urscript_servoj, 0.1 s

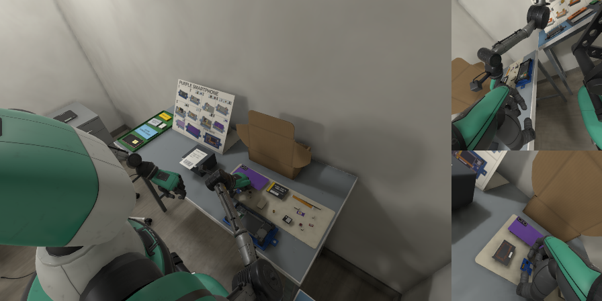R joints 44 2 -65 86 2 -82 64, 484 106 5, 1 1 -100, 100 3 1, 17, tips 17 24 106, 17 70 108, 6 43 74, -10 40 66, -22 39 60. L joints 28 110 -63 141 128 -15 -70, 272 233 72, 6 -12 -99, -48 87 -13, 8, tips 17 -31 106, 18 -63 107, 6 -44 74, -10 -40 66, -21 -39 60. Torso joints 269. Base. Camera 124 -321 760, 45 58 -67, 70 -70 -14
servoj([0.7669, 0.0424, -1.1398, 1.4950, 0.0384, -1.4369, 1.1137]) # right
rq_move(209) # right
set_thumb([0.017, 0.024, 0.106]) # right
set_index([0.017, 0.070, 0.108]) # right
set_middle([0.006, 0.043, 0.074]) # right
set_ring([-0.010, 0.040, 0.066]) # right
set_little([-0.022, 0.039, 0.060]) # right
servoj([0.4972, 1.9200, -1.1065, 2.4555, 2.2384, -0.2628, -1.2269]) # left
rq_move(234) # left
set_thumb([0.017, -0.031, 0.106]) # left
set_index([0.018, -0.063, 0.107]) # left
set_middle([0.006, -0.044, 0.074]) # left
set_ring([-0.010, -0.040, 0.066]) # left
set_little([-0.021, -0.039, 0.060]) # left
set_torso([0.269])
set_base([0.000, 0.000, 0.0000])

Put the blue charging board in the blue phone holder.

rq_move(233) # right
set_thumb([0.018, 0.031, 0.106]) # right
set_index([0.018, 0.061, 0.108]) # right
set_middle([0.006, 0.044, 0.074]) # right
set_little([-0.021, 0.039, 0.060]) # right
rq_move(233) # left
set_thumb([0.017, -0.030, 0.106]) # left
set_index([0.017, -0.064, 0.108]) # left
set_little([-0.021, -0.039, 0.059]) # left
set_base([0.000, 0.000, 0.0006])
